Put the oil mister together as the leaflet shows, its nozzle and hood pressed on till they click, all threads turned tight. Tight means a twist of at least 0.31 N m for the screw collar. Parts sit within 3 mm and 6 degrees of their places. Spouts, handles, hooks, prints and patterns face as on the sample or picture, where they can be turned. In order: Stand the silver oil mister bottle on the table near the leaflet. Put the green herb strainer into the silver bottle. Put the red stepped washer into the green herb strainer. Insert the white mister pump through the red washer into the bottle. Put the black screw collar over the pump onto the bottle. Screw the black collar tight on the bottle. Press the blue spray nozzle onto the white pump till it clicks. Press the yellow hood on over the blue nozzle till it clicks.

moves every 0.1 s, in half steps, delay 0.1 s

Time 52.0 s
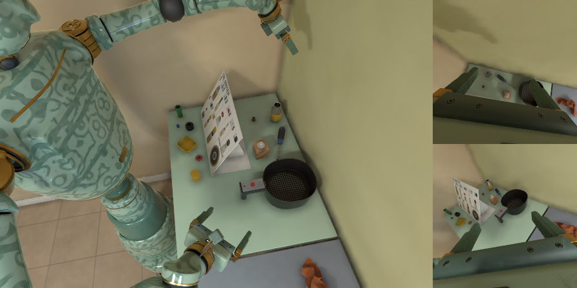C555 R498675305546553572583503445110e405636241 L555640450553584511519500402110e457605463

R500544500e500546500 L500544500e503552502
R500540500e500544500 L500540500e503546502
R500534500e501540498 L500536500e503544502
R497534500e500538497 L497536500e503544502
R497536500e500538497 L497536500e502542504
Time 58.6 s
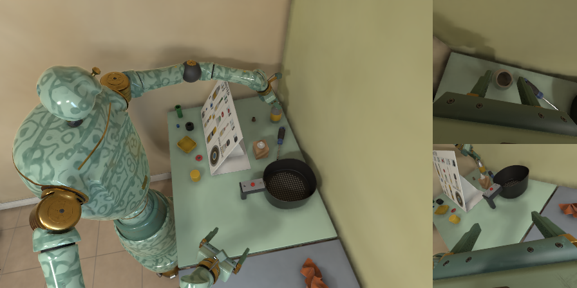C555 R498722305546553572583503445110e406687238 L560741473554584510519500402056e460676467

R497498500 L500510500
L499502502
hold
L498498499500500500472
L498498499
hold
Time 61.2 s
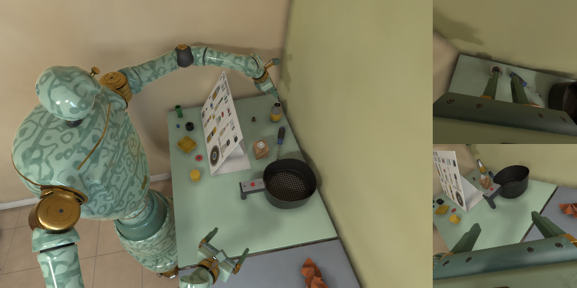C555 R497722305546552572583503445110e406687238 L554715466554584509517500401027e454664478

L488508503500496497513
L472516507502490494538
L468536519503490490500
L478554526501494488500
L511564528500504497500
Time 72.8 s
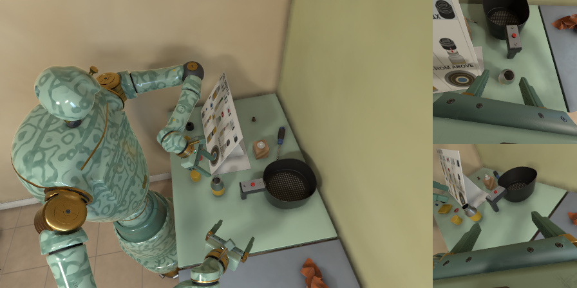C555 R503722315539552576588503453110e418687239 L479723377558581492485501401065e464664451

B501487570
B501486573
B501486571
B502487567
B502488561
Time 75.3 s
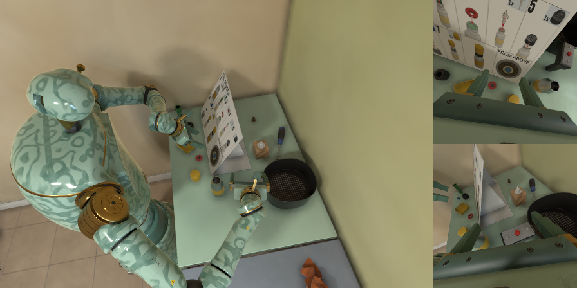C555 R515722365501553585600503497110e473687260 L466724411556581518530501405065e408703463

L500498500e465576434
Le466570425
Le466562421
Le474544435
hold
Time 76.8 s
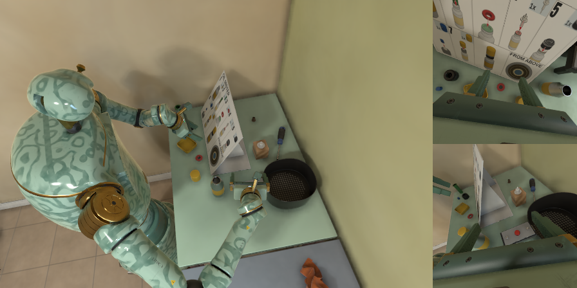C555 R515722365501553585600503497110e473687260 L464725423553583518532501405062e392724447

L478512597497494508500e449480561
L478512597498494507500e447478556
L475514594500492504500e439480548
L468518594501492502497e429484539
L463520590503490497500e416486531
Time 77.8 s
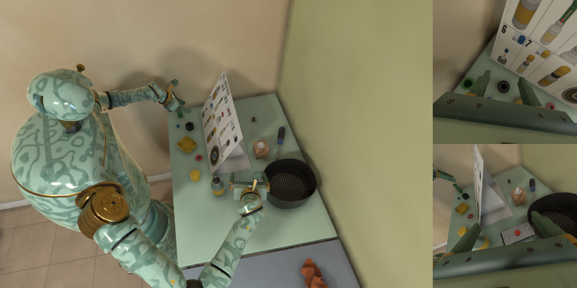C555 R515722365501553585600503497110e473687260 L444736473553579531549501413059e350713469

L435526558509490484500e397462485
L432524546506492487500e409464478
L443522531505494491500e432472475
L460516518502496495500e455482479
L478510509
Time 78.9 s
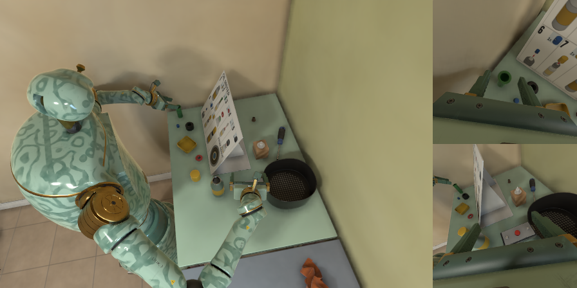C555 R515722365501553585600503497110e473687260 L426743486560569540556500417059e321703463

L505506502
L510514504500500500495
L516520507
L518526508
L513524506
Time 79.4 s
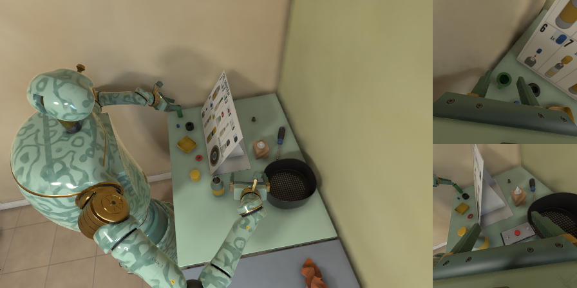C555 R515722365501553585600503497110e473687260 L429747488560569540556500417054e324705463

L505520502
L500510500
hold
hold
L500500500500500500475
hold
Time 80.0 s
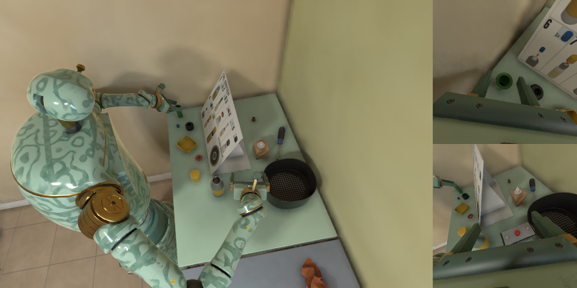C555 R515722365501553585600503497110e473687260 L430751488560569540556500417054e326707463

hold
hold
hold
hold
L500484500
L503466497
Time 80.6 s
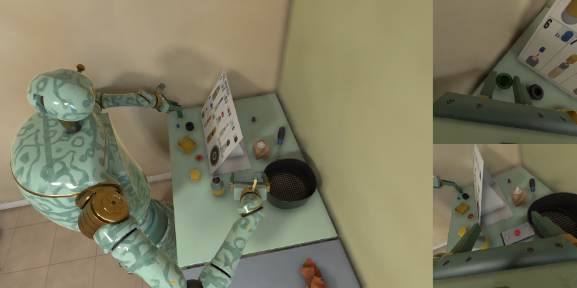C555 R515722365501553585600503497110e473687260 L430751488560569540556500417035e326707463

L524452484500502500500e520502513
L547444473e546520514
L566448461502504499500e571536511
L578452452501506497500e589546503
L579456445499506498500e597546496
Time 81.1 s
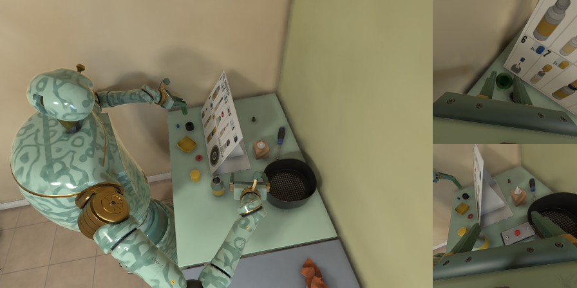C555 R515722365501553585600503497110e473687260 L442738481561569539554500416035e335710466

L579456439499510498500e601540490
L570458432502516499500e592530487
L562460424500520500500e585520486
L554462414500526500500e576514485
L546464409500530500500e568508486
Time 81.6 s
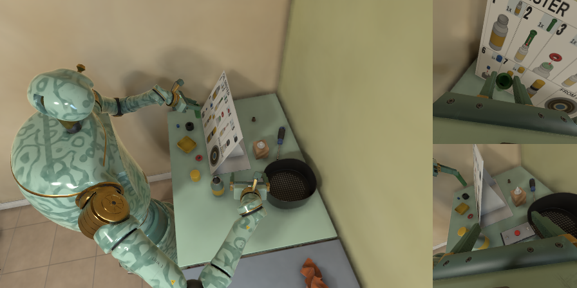C555 R515722365501553585600503497110e473687260 L462726462566569531542500409035e361720463

L537466404500534500500e559506487
L532470401498536501500e555502487
L527472401498536501500e554500485
L526474397498538501500e559500481
L525478395500536500500e560500476
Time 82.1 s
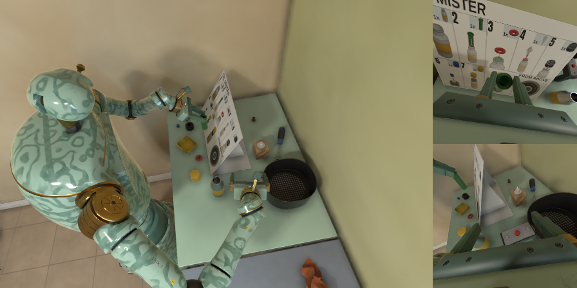C555 R515722365501553585600503497110e473687260 L472718435572569508510500401035e379722459

L527482395500534500500e559498470
L526486393498534501500e557498465
L525492393498532501500e554498462
L522498392500530500500e550498459
L522502392500528500500e546498454
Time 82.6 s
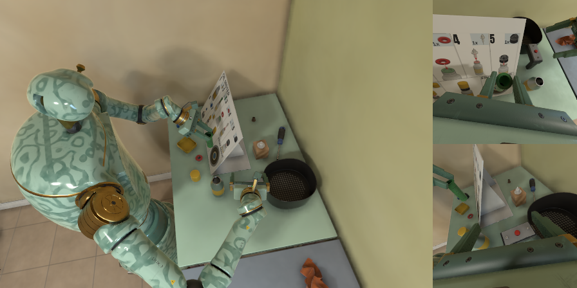C555 R515722365501553585600503497110e473687260 L479714406570570485478500402035e395721450

L521506395500526500500e541498451
L520510398498526501500e537498451
L519514400497524499500e533498453
L519514411499520498500e528498457
L515510434499514498500
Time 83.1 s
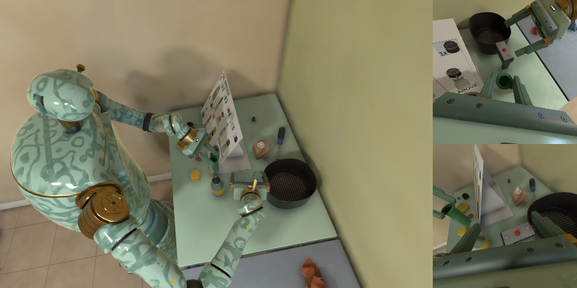C555 R515722365501553585600503497110e473687260 L484716379565570469457500410035e407720437

L508508456498510501500
L503504480
L500500496
hold
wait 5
L494502500
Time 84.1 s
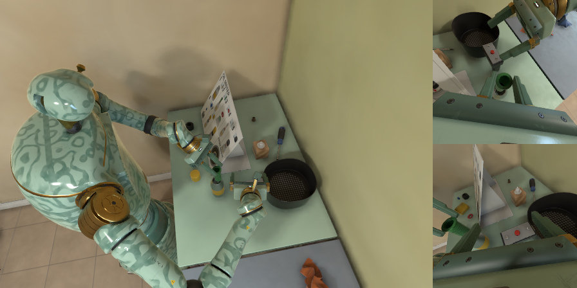C555 R515722365501553585600503497110e473687260 L487718369562570464450500414035e411719432

L487504501
L489506500
L496508500
L500510500
L500512500
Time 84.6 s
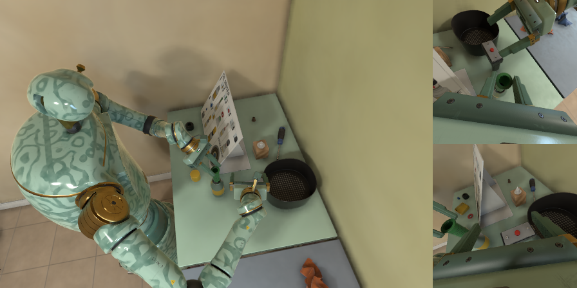C555 R515722365501553585600503497110e473687260 L485720369562570464450500413035e409721432

L500516500
L498524501
L498538501e477514501
L498550501
L498554501
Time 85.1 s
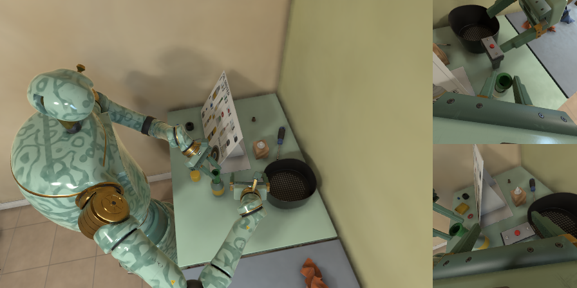C555 R515722365501553585600503497110e473687260 L485726369562570464450500414035e406723433

L496552501
L499538503
L498528501
L498520501
L500516500
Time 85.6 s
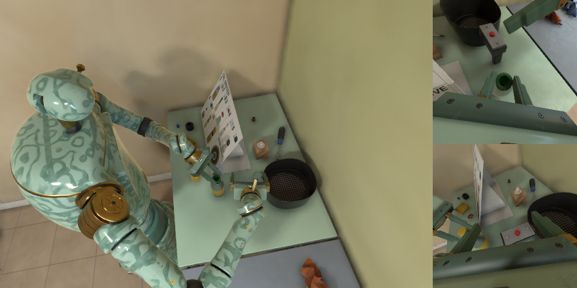C555 R515722365501553585600503497110e473687260 L485739369562570464450500414035e401725434

hold
hold
L500514500
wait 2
L500508500
L500502500503500503525e501504491
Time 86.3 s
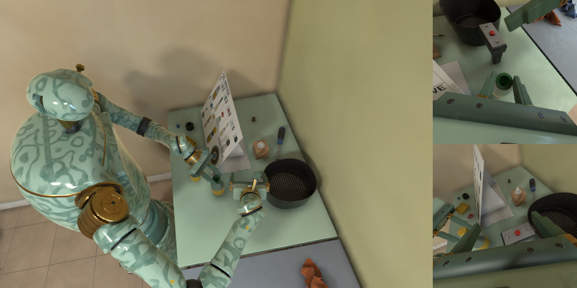C555 R515722365501553585600503497110e473687260 L485739369563568463450499413035e400725435

L500500500e499502492
Le501500497
L498498501502500499500
hold
hold
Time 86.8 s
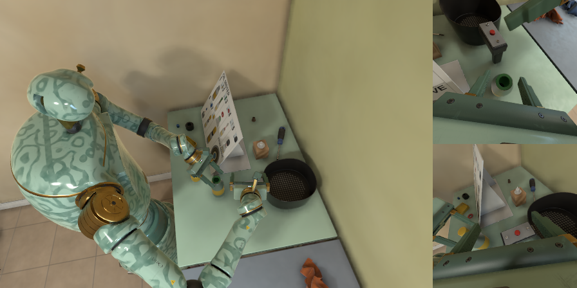C555 R515722365501553585600503497110e473687260 L485739369562570464450500413060e400726434

hold
L493486503
L483474511
L469484536501498504500
L456504558502496506500
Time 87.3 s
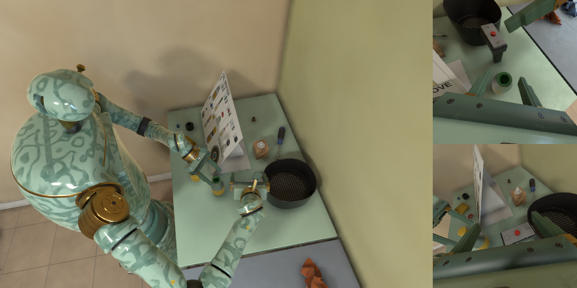C555 R515722365501553585600503497110e473687260 L482736371562570464450500413060e400725435

L454528574503494507500e446506547
L457546582506492510500e439504548
L457554582506492510500e439498552
L456556584504492511500e437494553
L456556584504492511500e438488550
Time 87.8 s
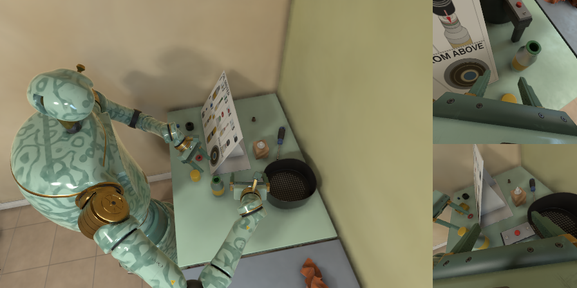C555 R515722365501553585600503497110e473687260 L470746392558576471456500410060e385726449

L457554582506494510500e441484547
L459552576506494510500e445482541
L463546570504492509500e451480534
L470536555503494507500e463484525
L480524536504498505500
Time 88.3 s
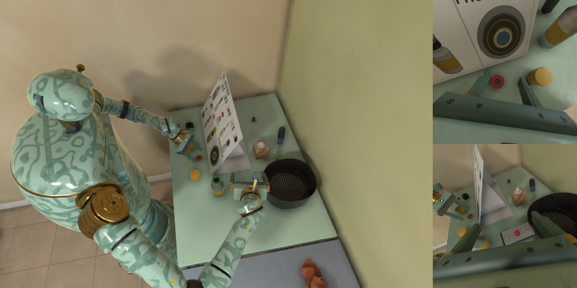C555 R515722365501553585600503497110e473687260 L459760413552583478462500408060e369722461

L490512519
hold
hold
hold
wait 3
L507506495500500500497
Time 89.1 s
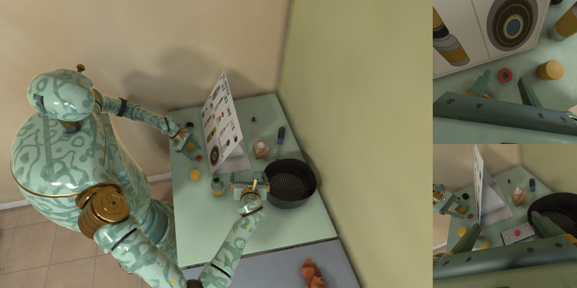C555 R515722365501553585600503497110e473687260 L457762417551584480462501407060e366720464

L512516493
L514524492
L514528492
L509526494
L501518497
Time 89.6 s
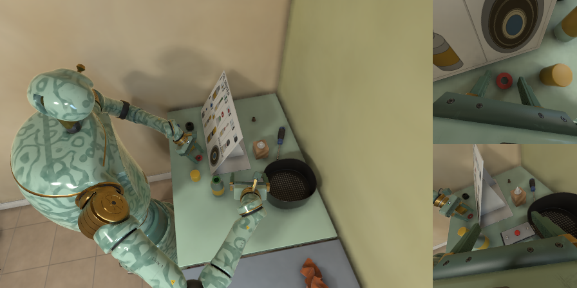C555 R515722365501553585600503497110e473687260 L460768415551584480462501407057e369722461

L500510500500498500497
hold
hold
hold
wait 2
L501502502
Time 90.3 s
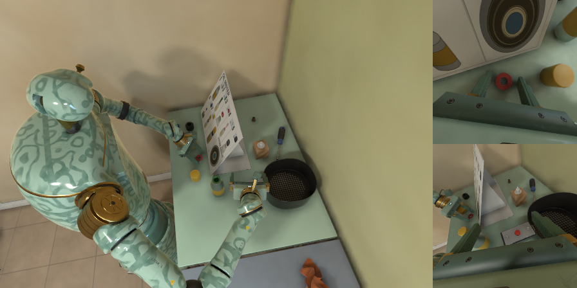C555 R515722365501553585600503497110e473687260 L460769415551583479462500407055e369722460

L499496503
L501494502
hold
hold
hold
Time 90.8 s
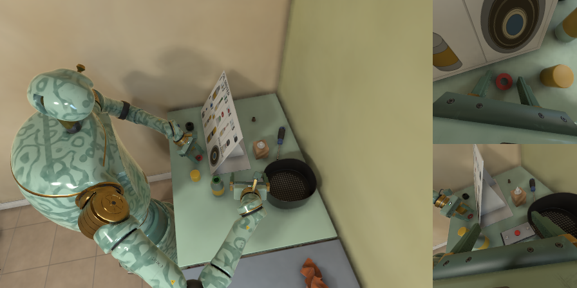C555 R515722365501553585600503497110e473687260 L460768415551584480463500407054e369722460

L498500501500500500477
hold
hold
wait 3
L499484498
L500468496
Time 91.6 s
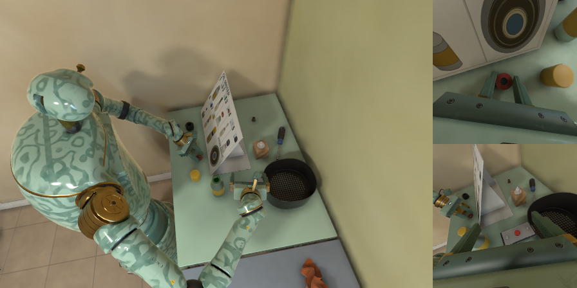C555 R515722365501553585600503497110e473687260 L460768415551584480463500407035e369722460

L509452479e522504491
L517442457e541510477
L526442436e559514464
L533448425e568516449
L535450420e573514441
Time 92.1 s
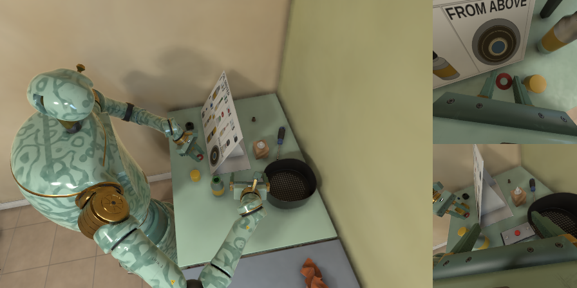C555 R515722365501553585600503497110e473687260 L464755406551584480463500407035e377724457

L534452418e574508438
L535452420498500501500e573502435
L535450420e570496432
L532452423e566492433
L528458431e557488439
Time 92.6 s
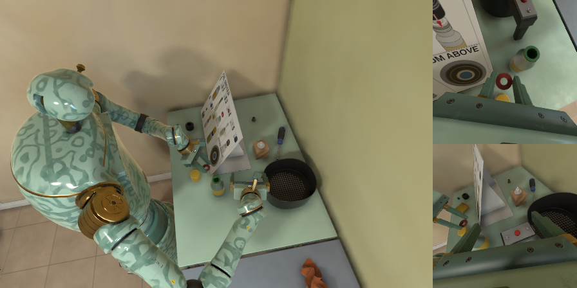C555 R515722365501553585600503497110e473687260 L474742384550584479463500407035e397725439

L522468446e541488451
L513478467
L505490485
hold
L500498500
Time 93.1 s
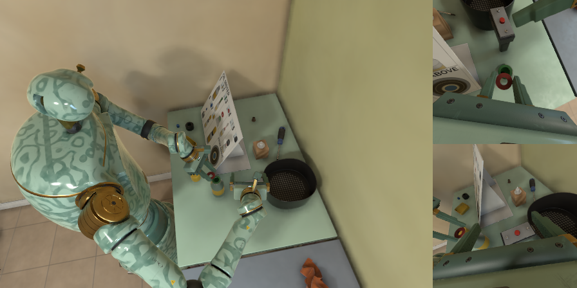C555 R515722365501553585600503497110e473687260 L479735371550584480463500407035e407723428

hold
hold
hold
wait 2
L509504496
L520506492
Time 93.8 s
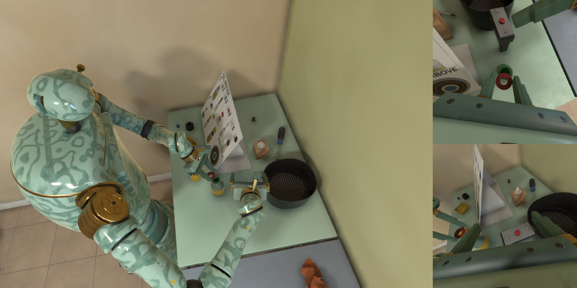C555 R515722365501553585600503497110e473687260 L480735371550584479463500407035e407723428

L524504490
L522504491
L512506493
L502506499
L498508501
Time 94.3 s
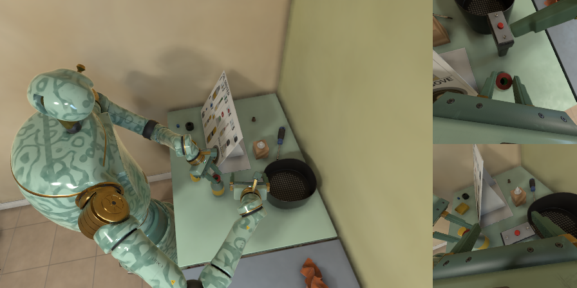C555 R515722365501553585600503497110e473687260 L485736369550584479463500407035e410721426

L498512501
L500514500
L500512500
L498508501
hold
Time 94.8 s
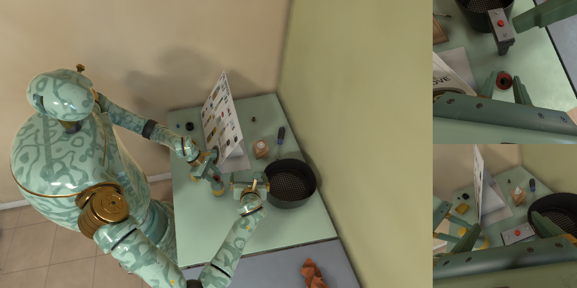C555 R515722365501553585600503497110e473687260 L485739369551584479463499407035e410721427

hold
L498504501
L498502501503500501525
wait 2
L500502500
hold
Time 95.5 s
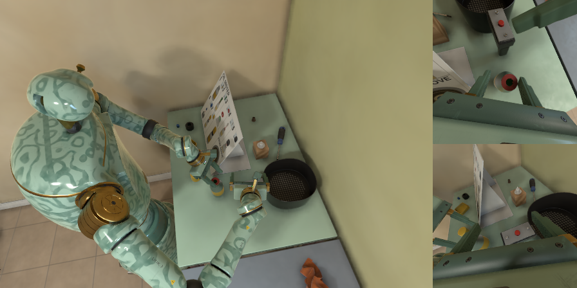C555 R515722365501553585600503497110e473687260 L485739369551584479463500407060e410721427

hold
hold
R503502512500500500497 L494492500
R508508527497502499488 L488482507501500502500
R517514549496502500500 L479476523500494504500
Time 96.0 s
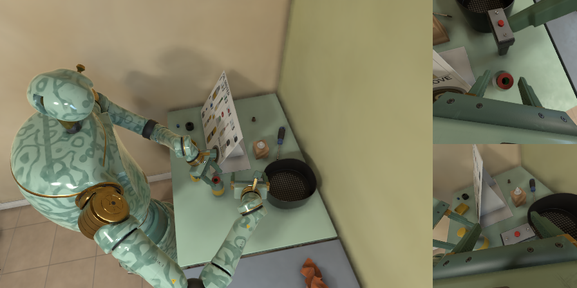C555 R516722367501553585600503497098e473687261 L484737370550584480463500407060e410721427

R524518566496502500490 L470478544498490507500e482510509
R528522577493504498500 L469496564497484510500
R531524584493504498489 L470514576499478513500
R532524586493504498500 L472520576499476513500
R532526586493504498490 L475518566499480513500e472510522
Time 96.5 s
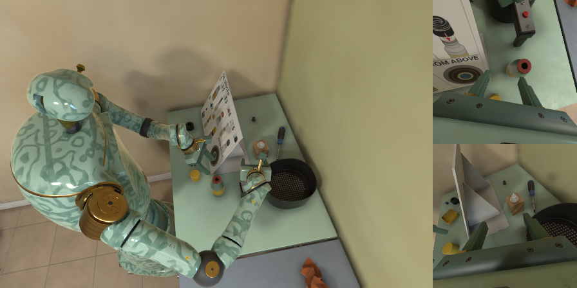C555 R523728387504557582600502494077e481692279 L476736385545588485477496403060e404724432

R531526584493506498500 L481512549500486511500e479508513
R531524583492506497491 L488508530500490506500
R530524581492504497500 L493504516
R527520573493504498497
R519516553
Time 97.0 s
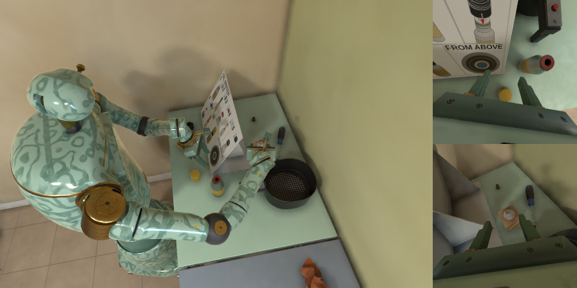C555 R531735408507562578600501491058e486693306 L473739395541591489487494401060e399725436

R513510533497502499500
R508504514
R503500503499502498500
hold
hold
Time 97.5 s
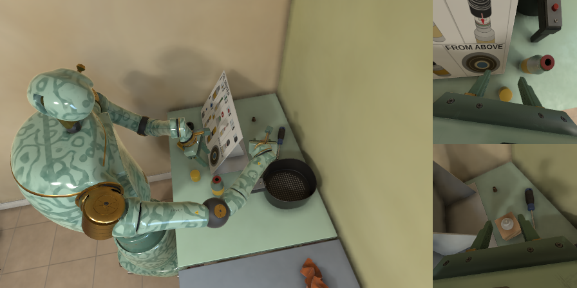C555 R534738416508564576599500489055e486692318 L473739395541591489487494401060e399725436

hold
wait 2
R498508507500500500494
R500518515500500500483
R501530523
R501538525
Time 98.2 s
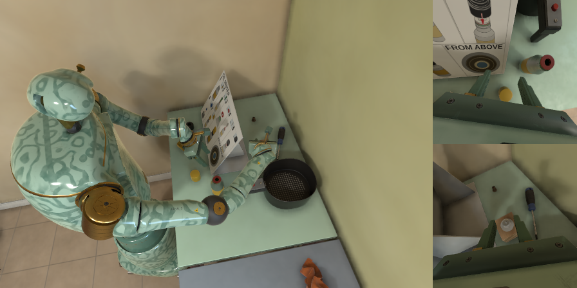C555 R535741418508564576599500489038e485693320 L473739395541591489487494401060e399725436

R500534515
R498526505
R498514501
hold
hold
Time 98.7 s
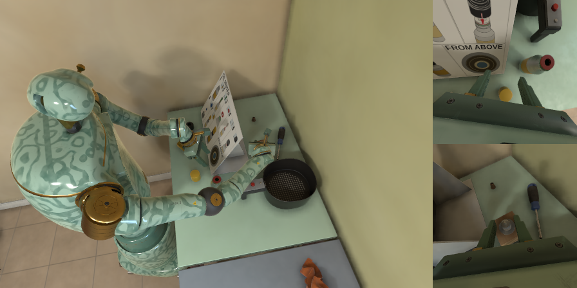C555 R535748421508564576599500489038e482695328 L473739395541591489487494401060e399725436

R499498498500500500476
hold
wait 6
R500498500
R500496500
hold
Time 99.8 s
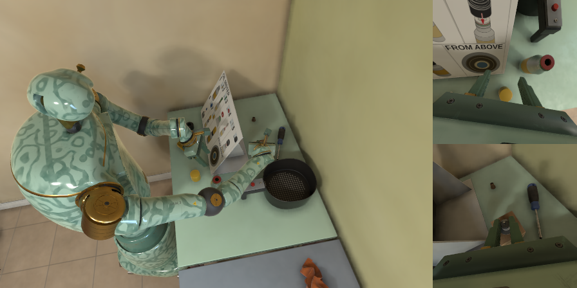C555 R535748421508564576599500489019e482695328 L473739395541591489487494401060e399725436

hold
hold
R500484500
R500464500
R498440501
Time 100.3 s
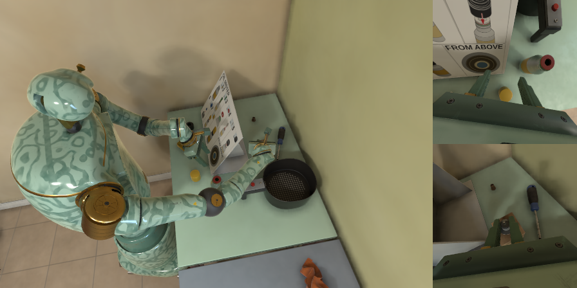C555 R535745421508564576599500489019e482694327 L473739395541591489487494401060e399725436

R497426499
R501420497500498500500
R509424490500494500500
R527450466498484501500
R540476439500478500500
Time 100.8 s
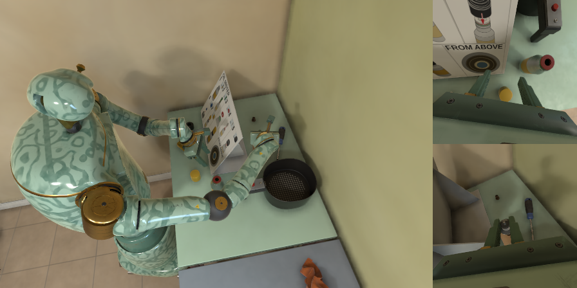C555 R536726419506564576600499493019e488686321 L473739395541591489487494401060e399725436

R513470430
R477450432503500501500
R456440427501504502500
R449436426501506502500
R447442426500506500500
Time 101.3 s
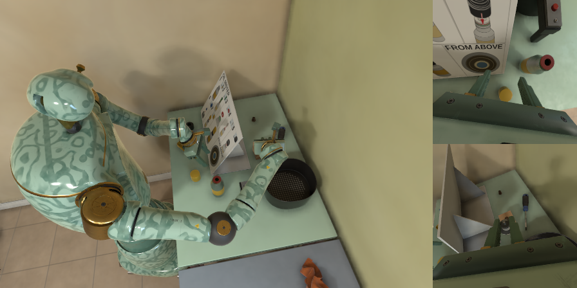C555 R534714400502564577600500498019e491682303 L473739395541591489487494401060e399725436

R445452425500506500500
R438472424501506502500
R430496422
R429520429
R435538440
